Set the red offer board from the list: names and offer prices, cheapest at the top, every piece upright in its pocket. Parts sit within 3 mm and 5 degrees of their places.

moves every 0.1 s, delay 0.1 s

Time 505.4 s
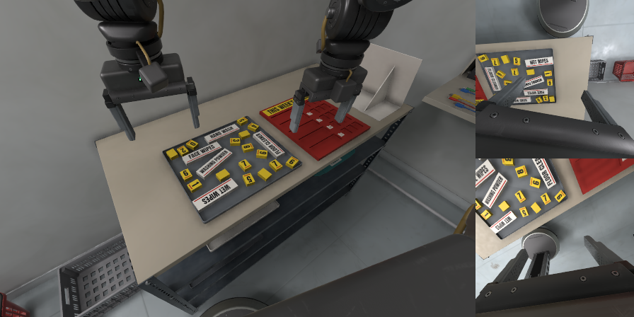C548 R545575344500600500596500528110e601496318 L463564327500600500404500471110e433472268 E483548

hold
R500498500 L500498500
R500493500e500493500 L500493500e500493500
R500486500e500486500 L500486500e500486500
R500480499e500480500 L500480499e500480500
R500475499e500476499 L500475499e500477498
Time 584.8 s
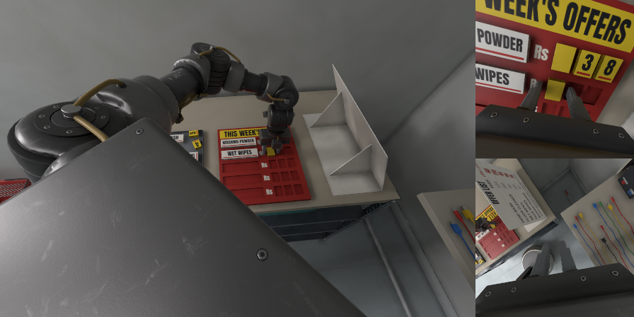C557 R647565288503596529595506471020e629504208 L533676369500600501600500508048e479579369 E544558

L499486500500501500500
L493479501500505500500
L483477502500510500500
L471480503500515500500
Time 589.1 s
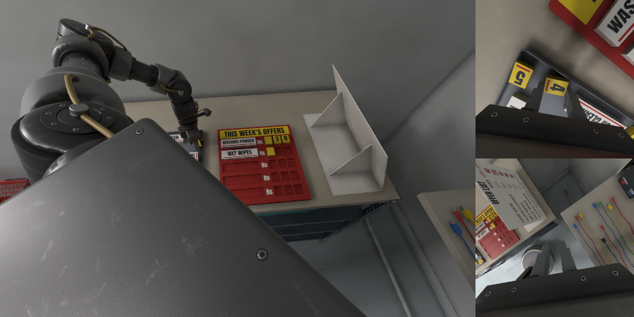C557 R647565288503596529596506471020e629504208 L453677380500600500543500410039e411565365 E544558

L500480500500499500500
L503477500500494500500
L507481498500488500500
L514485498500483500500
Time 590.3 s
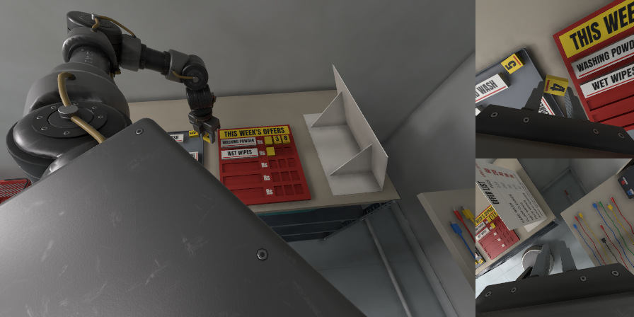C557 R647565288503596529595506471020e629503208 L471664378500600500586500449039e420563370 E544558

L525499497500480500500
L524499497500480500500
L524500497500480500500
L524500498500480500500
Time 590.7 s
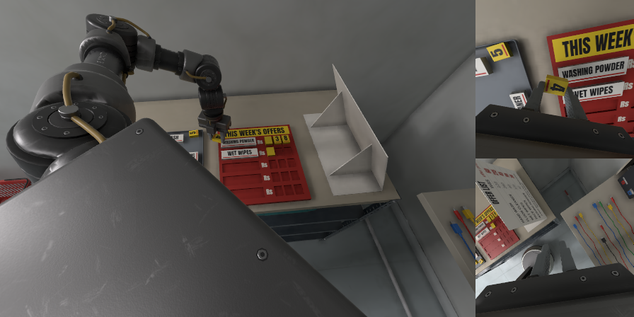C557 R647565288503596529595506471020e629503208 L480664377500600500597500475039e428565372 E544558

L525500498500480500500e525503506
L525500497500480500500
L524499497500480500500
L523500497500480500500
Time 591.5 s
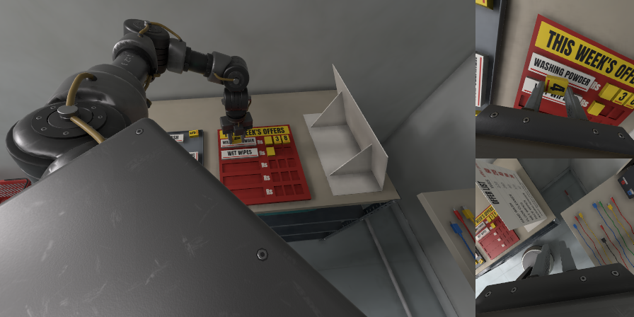C557 R647565288503596529595506471020e629503208 L500664375500600500595500531039e446569375 E544558

L525500497500480500500
L524500497500480500500
L524500498500480500500
L524500498500480500500e525500500
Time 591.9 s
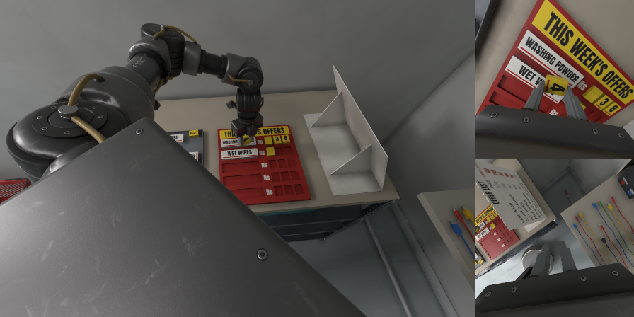C557 R647565288503596529595506471020e629503208 L509664374500600500583500556039e455572375 E544558

L524499498500480500500e527493501
L524499498500480500500
L525499497500480500500
L524500497500480500500
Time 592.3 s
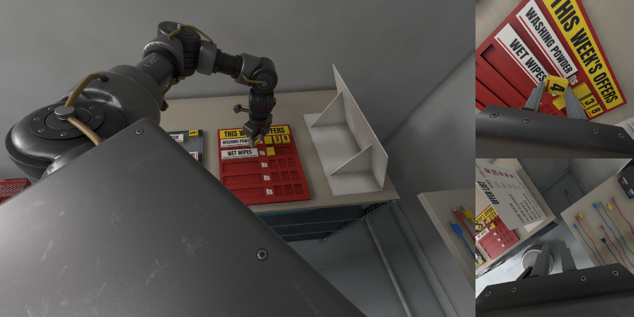C557 R647565288503596529595506471020e629503208 L519664373500600500564500577039e465570374 E544558

L524500497500480500500
L523501497500480500500
L524501497500480500500e525500495
L524502497501480500500e527496495
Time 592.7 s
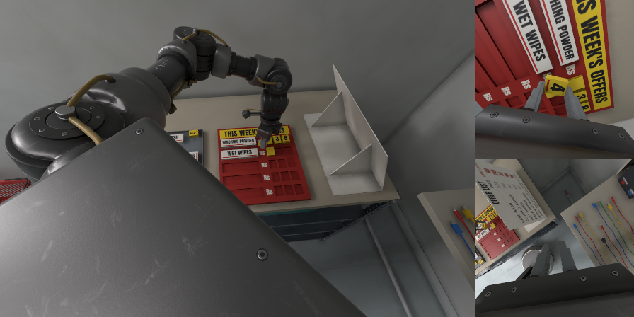C557 R647565288503596529595506471020e629503208 L529664371500600499540501591039e475572372 E544558

L525502498501481500500e526498494
L524503498500481500500e524505492
L523504498500480500500e522507491
L519507498500481500500e520508491
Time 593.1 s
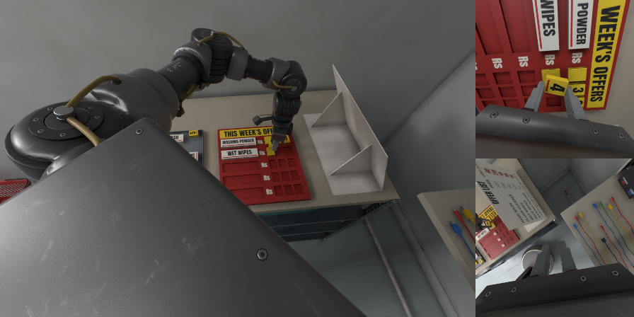C557 R647565288503596529595506471020e629503208 L538665371500600500514500599039e484573369 E544558

L516509498500484500500e516508492
L510511499500489499500e511509494
L505512499501493500500e506508495
L501511500501496500500
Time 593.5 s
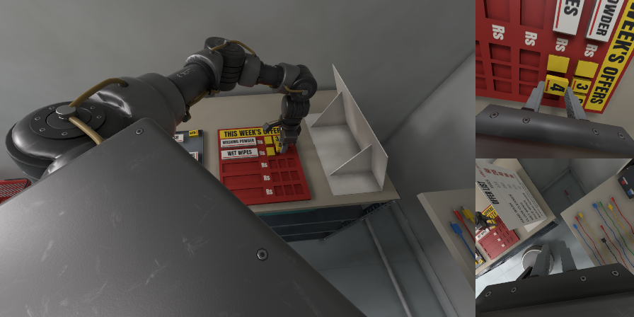C557 R647565288503596529595506471020e629503208 L544669370500600500494500600039e489576366 E544558

L500509500
hold
hold
hold
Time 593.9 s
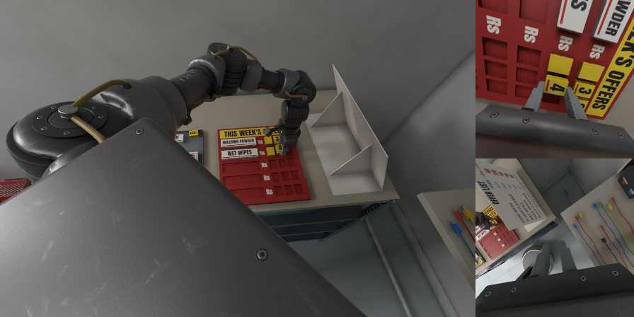C557 R647565288503596529595506471020e629503208 L544672370500600500492500600039e490578366 E544558

L500500500
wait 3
L500502499
L500504499
L500505500
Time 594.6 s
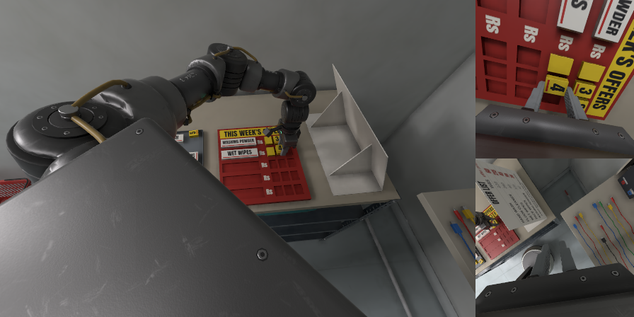C557 R647565288503596529596506471020e629503208 L544673370499600500492500600039e490578365 E544558

L500505500
L500505500
L500505500
L500503500
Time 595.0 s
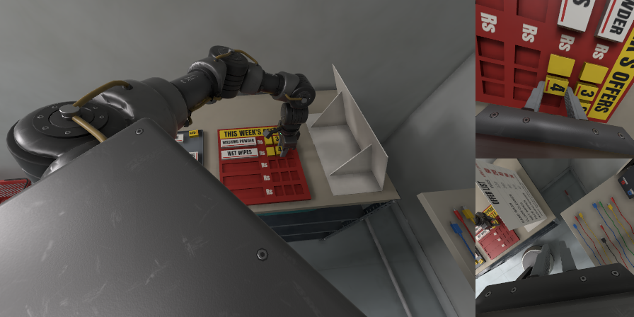C557 R647565288503596529595506471020e629503208 L544675370500600500492500600039e491579365 E544558

hold
hold
L500500500500500500510
L500500500500500500509
hold
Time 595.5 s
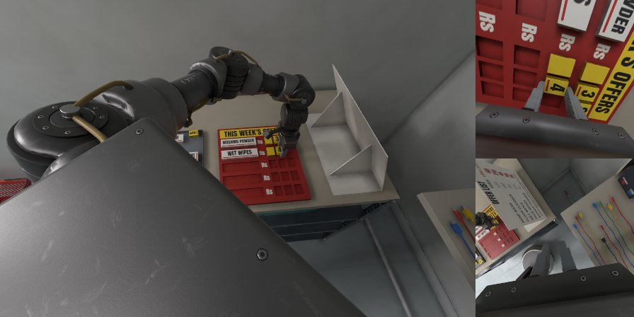C557 R647565288503596529596506471020e629503208 L544675370500600500492500600046e491579365 E544558

hold
L499495500
L499485500500501500500
L492478502500506500500
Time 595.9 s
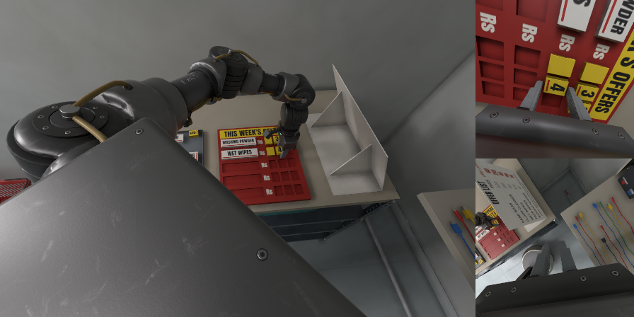C557 R647565288503596529595506471020e629503208 L544673370500600500492500600048e490578365 E544558

L482476504500511500500
L468480508500516500500
L458486510500519500500
L452492512499521500500
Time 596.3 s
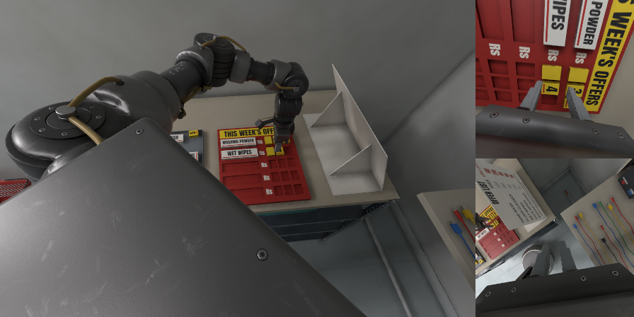C557 R647565288503596529595506471020e629503208 L533665373500600501512499599048e478573371 E544558

L451495512499521500500e454489511
L451498512500520500500e456487509
L452499512500520500500e456489506
L451500512500521500500
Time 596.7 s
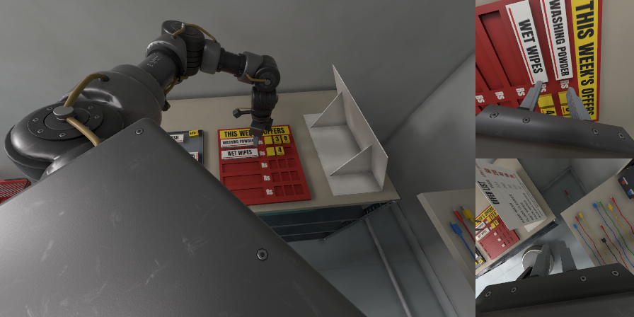C557 R647565288503596529596506471020e629504208 L514664378500600501540499592048e460568375 E544558

L450499513499521500500
L450500512500521500500
L450500512500521500500
L451500512500521500500
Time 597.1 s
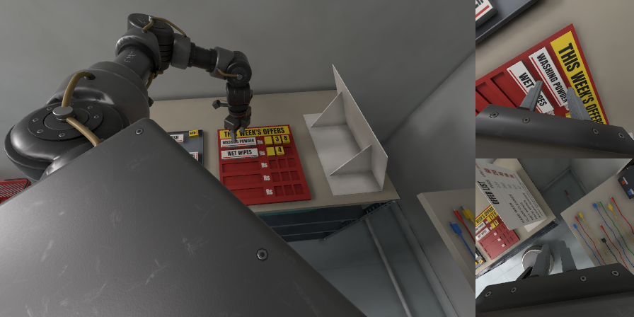C557 R647565288503596529596506471020e629504208 L494664383500600500565499576048e442565375 E544558

L452500512500520501500
L451500513500520501500
L451500513500521500500
L451501512500521500500
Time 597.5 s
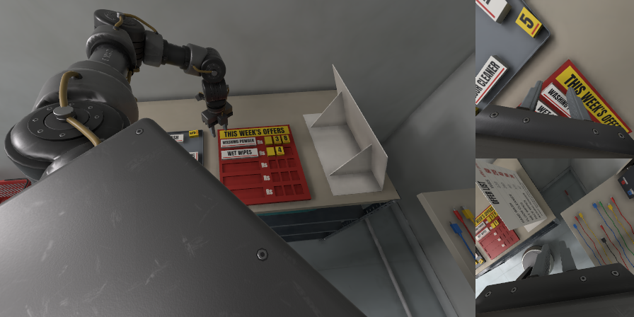C557 R647565288503596529595506471020e629504208 L473664389500600500586500552048e426562372 E544558

L451502512500521500500
L453504511500520500500
L459507510500518500500
L468510508500514500500
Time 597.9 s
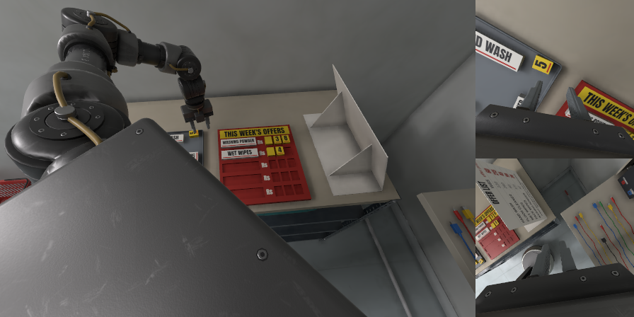C557 R647565288503596529596506471020e629504208 L457666393500600500595500530048e414560368 E544558

L477513506500511500500
L487513504500508500500e500501500
L494511501
L499506500501502500500
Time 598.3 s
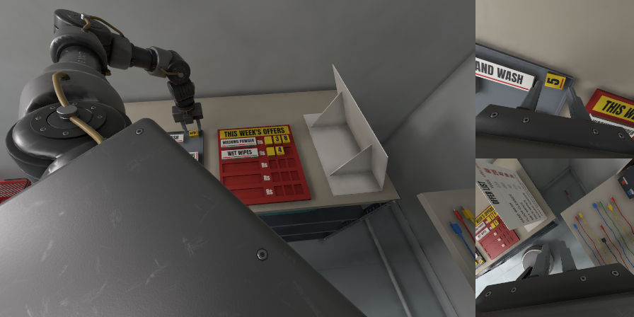C557 R647565288503596529595506471020e629503208 L450670395500600500598500519048e413561367 E544558

hold
hold
L500500500
hold
L501501500
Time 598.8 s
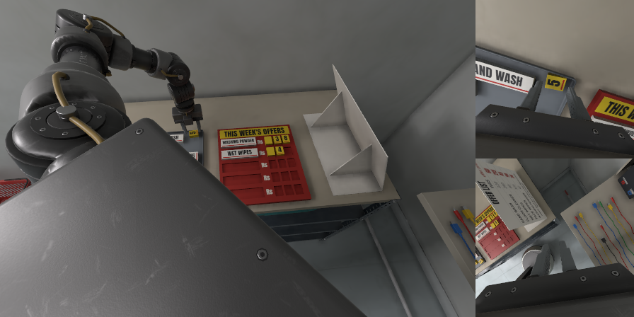C557 R647565288503596529595506471020e629503208 L450671395500600500598500518048e413561367 E544558

L501505500
L501509500
L500510499
L499508499
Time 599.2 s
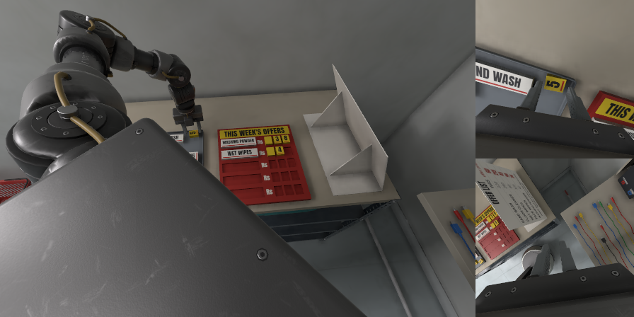C557 R647565288503596529596506471020e629503208 L450674394500600500598500518048e414563367 E544558

L499505500500501500500
L498503500
L496501499
L495500499
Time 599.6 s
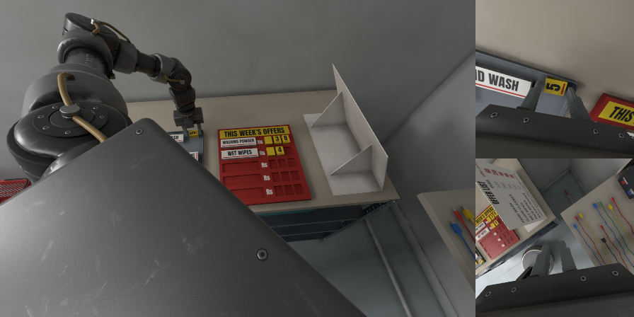C557 R647565288503596529596506471020e629503208 L450676394500600500599500517048e414563367 E544558

L496501499
L498502499
L500503500
L501502500
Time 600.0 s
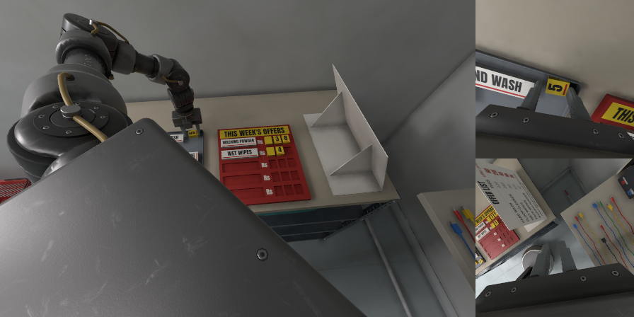C557 R647565288503596529596506471020e629503208 L449676394500600500599500517048e414563367 E544558

hold
L500500500
L500500500500500500484
hold
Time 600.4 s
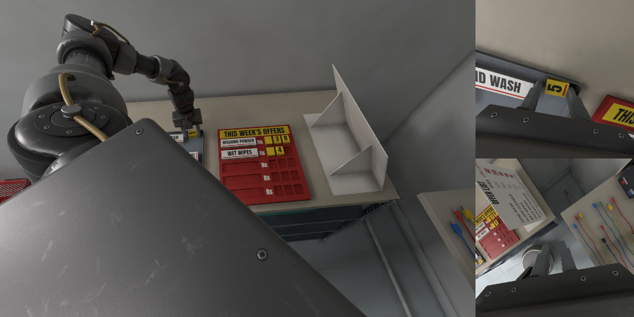C557 R647565288503596529595506471020e629503208 L449677394500600500599500517048e414564367 E544558

L500500500
hold
hold
L500500500500500500492
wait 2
L500490500
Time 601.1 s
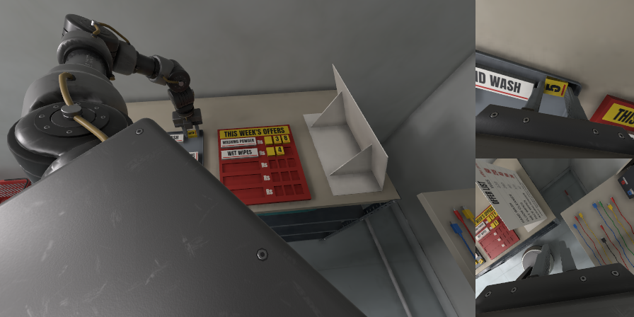C557 R647565288503596529596506471020e629503208 L449677394500600500599500517039e414564367 E544558

L501480499500501500500
L509474498500506500500
L519475495500512500500
L531480493500517500500
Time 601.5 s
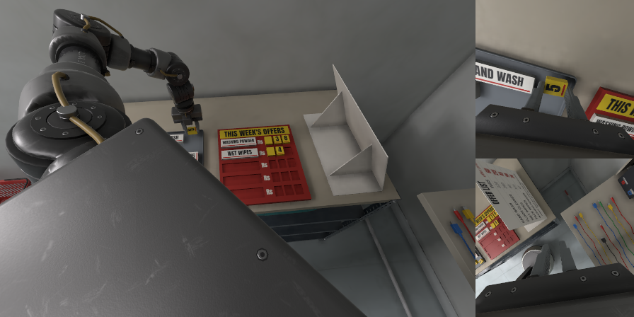C557 R647565288503596529596506471020e629503208 L452668393500600501600500509039e413560367 E544558

L539486491500519500500
L545492491499520500500
L545496490500520501500e534500514
L546498490500521500500
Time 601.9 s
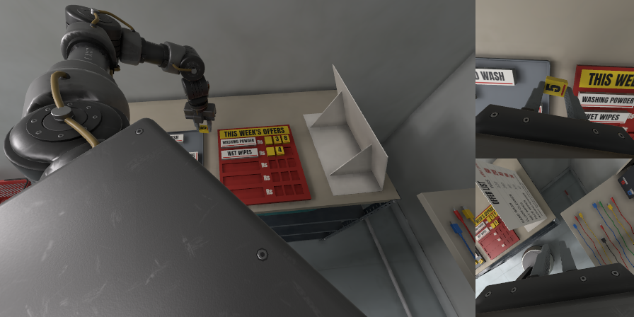C557 R647565288503596529595506471020e629503208 L468664389500600500598500482039e422560371 E544558

L545498490500520500500
L546499489500520500500
L545500489500520500500
L546500490500520500500
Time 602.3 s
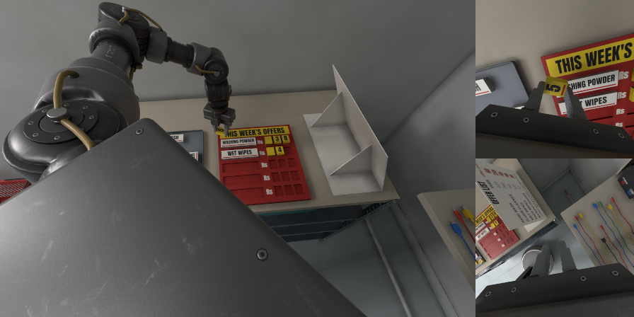C557 R647565288503596529595506471020e629503208 L487664385500600500590500456039e437561375 E544558

L545500490500520500500
L545500490500520500500
L546500490500520499500
L546499490500520499500
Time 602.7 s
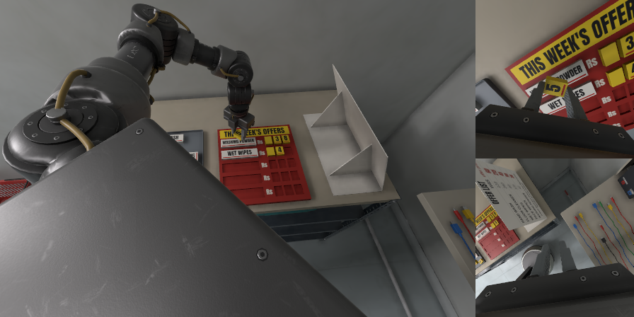C557 R647565288503596529595506471020e629503208 L505664381500600500574500432039e453563376 E544558

L545499490500520500500e546497499
L545499490500520500500e546498497
L546500490500520500500e544500494
L546500489500520500500e545501492
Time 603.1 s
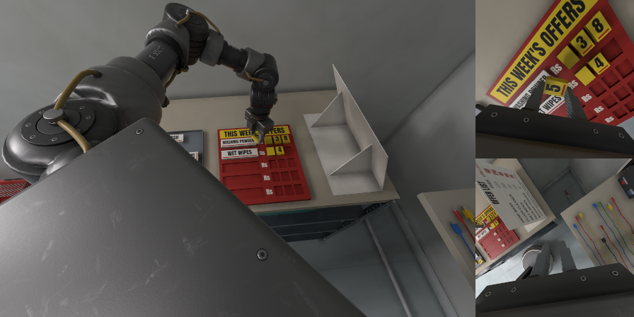C557 R647565288503596529595506471020e629503208 L523664377500600500552500415039e471562375 E544558

L545500490501520500500
L545501490501520499500
L544503490500520499500
L539506491500518500500
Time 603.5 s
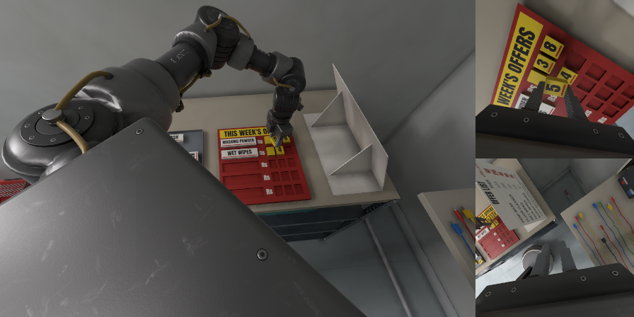C557 R647564288503596529595506471020e628503208 L541664373501600500527500404039e489562370 E544558

L533509492500516500500
L523513495500512500500
L513515497500508500500
L505513499
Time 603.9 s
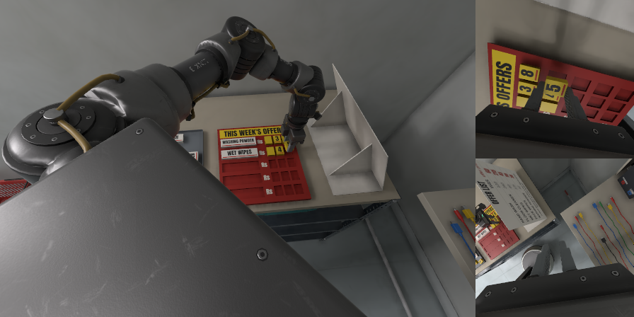C557 R647565288503596529595506471020e628503208 L551669371500600500509500400039e500566364 E544558

L501510499
L499506500
hold
hold
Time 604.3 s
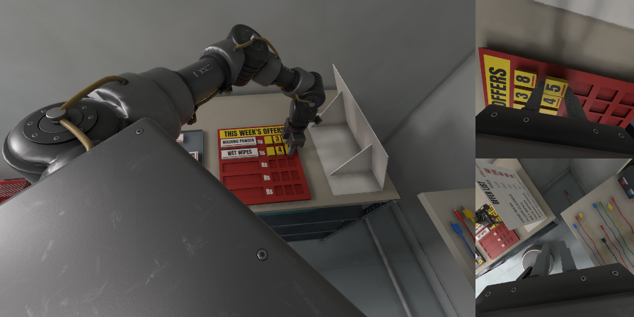C557 R647564288503596529596506471020e629503208 L551672370500600500509500400039e501568363 E544558

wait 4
L500501500
L499503500
L499505500
L499506500500500499500
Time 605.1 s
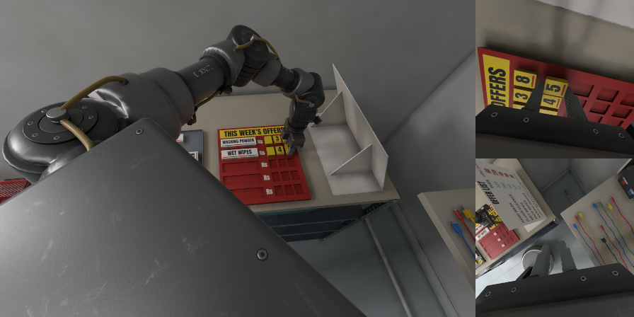C557 R647564288503596529595506471020e628503208 L551673370500600500509500400039e501568363 E544558

L500506499
L500505500
L500503500
hold
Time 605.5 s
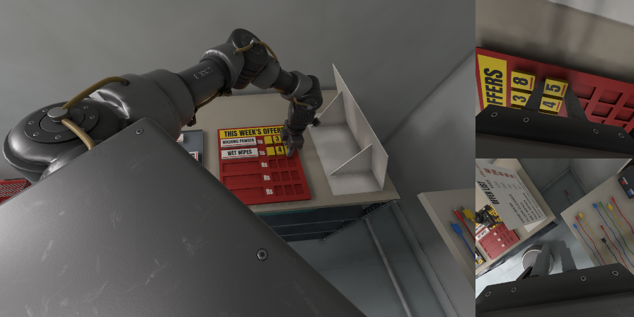C557 R647564288503596529595506471020e629503208 L551675370501600500509500400039e501570363 E544558

hold
L500500500500500500510
L500500500500500500508
hold
hold
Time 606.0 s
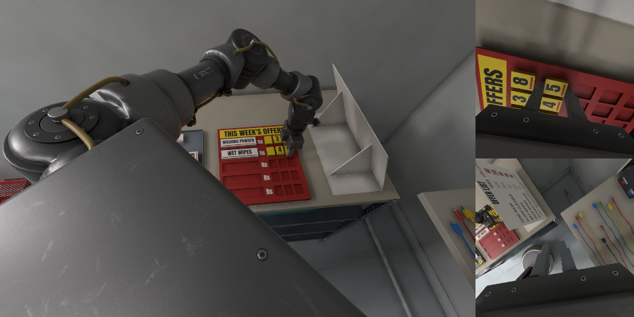C557 R647564288503596529595506471020e629503208 L551675370501600500509500400047e501570363 E544558

hold
L500500500
L499495500
L499485500
L491477502
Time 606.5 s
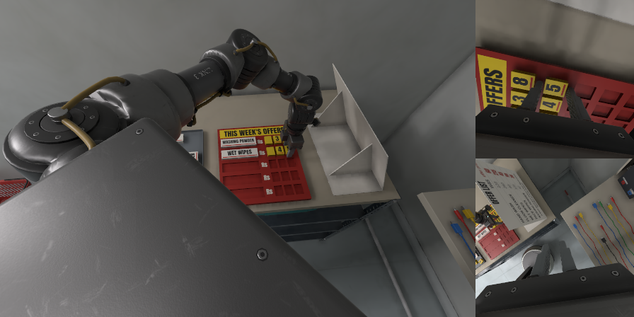C557 R647565288503596529595506471020e628503208 L551672370501600500509500400047e500568364 E544558

L476475503
L460480505
L449486506
L443493507
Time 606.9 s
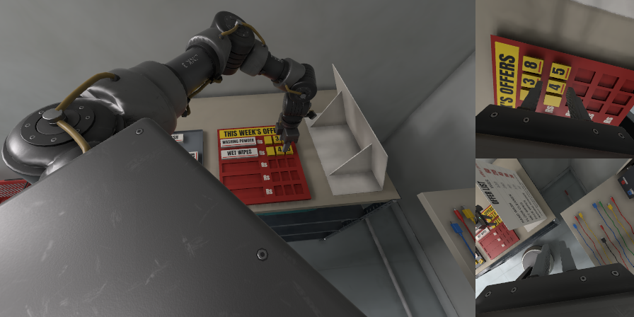C557 R647565288503596529595506471020e628503208 L540665372501600501509501400047e485561372 E544558

L440497507
L441499507e447491511
L442499507
L442500507
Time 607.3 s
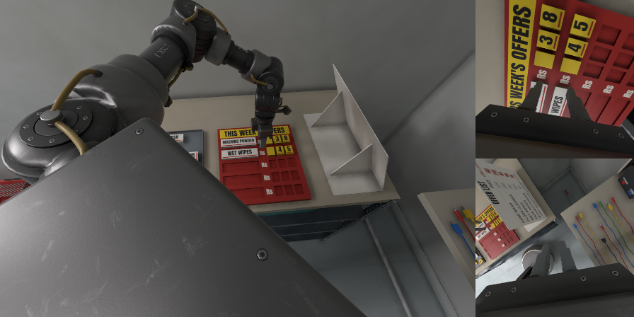C557 R647565288503596529596506471020e629503208 L514663375501600500509500400047e464558376 E544558

L440500507
L442500508
L441500508
L442500507500500501500
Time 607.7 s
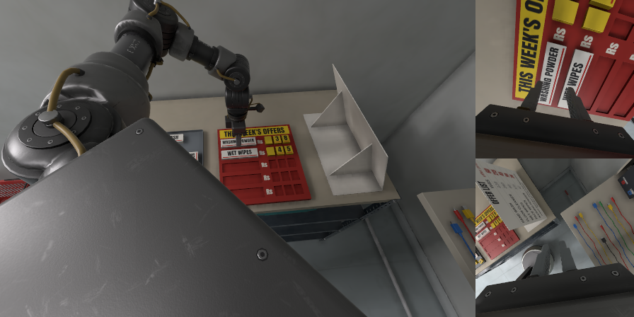C557 R647565288503596529596506471020e629503208 L490664379501600500509500400047e441557376 E544558

L441500507
L441500507
L441500507
L442500507
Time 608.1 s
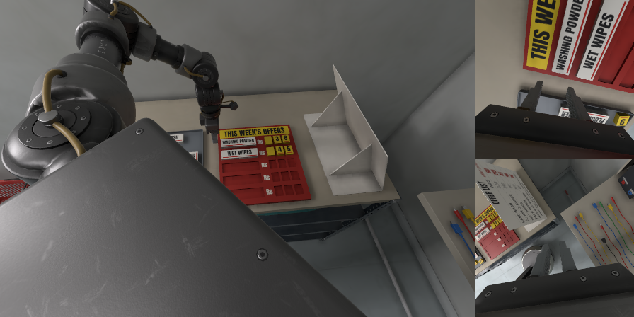C557 R647565288503596529595506471020e629503208 L470664381500600500509500400047e420556371 E544558

L441500507
L441501507
L441502507
L445504507
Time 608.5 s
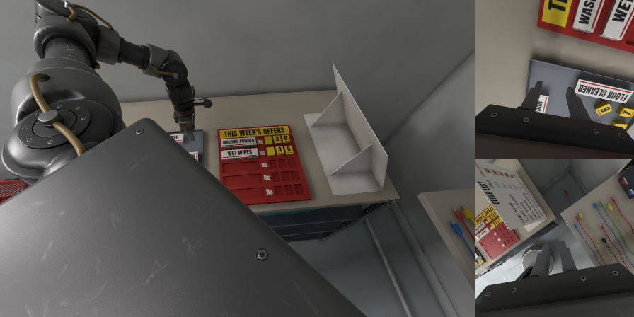C557 R647565288503596529596506471020e629503208 L447664385500600500508500400047e403555362 E544558

L450506506
L460510505
L473513504
L484514502
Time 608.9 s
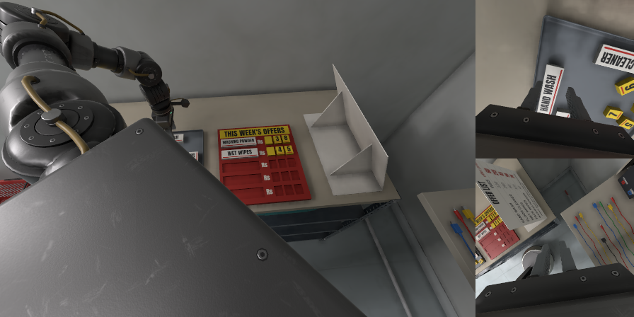C557 R647565288503596529596506471020e629503208 L427668387500600500509500400047e396555357 E544558

L493511501
L498507500
hold
hold
